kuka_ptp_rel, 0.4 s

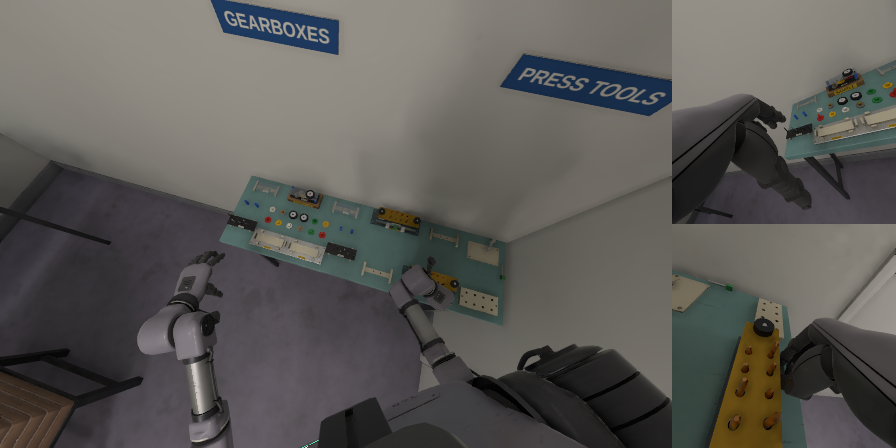R joints -23 2 90 -29 -96 156, 150 -401 38, 7 -23 -97, -83 -55 7, 2, tips 14 38 124, 22 61 126, 5 50 122, -12 43 56, -28 40 51. L joints -14 14 123 22 -59 -7, 435 277 231, 21 -9 -97, -94 24 -22, 96, tips 15 12 123, 26 -105 124, 5 -106 125, -16 -106 122, -40 -102 103. Torso joints 646. Base. Camera 212 -19 933, 34 -12 -93, -35 -94 0

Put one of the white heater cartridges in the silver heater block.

R: PTP_REL {A1 -0.11, A2 -0.07, A3 0.02, A4 -0.06, A5 0.06, A6 0.04}
R: GRIP(12.2)
R: SET_thumb({thumb_x -0.8, thumb_y -12.7, thumb_z 2.3})
R: SET_index({index_x 0.2, index_y 10.7, index_z 0.6})
R: SET_middle({middle_x 0.0, middle_y 9.6, middle_z 2.0})
R: SET_ring({ring_x -0.1, ring_y -0.1, ring_z 1.0})
L: PTP_REL {A1 -0.08, A2 0.06, A3 0.04, A4 0.01, A5 0.03, A6 0.04}
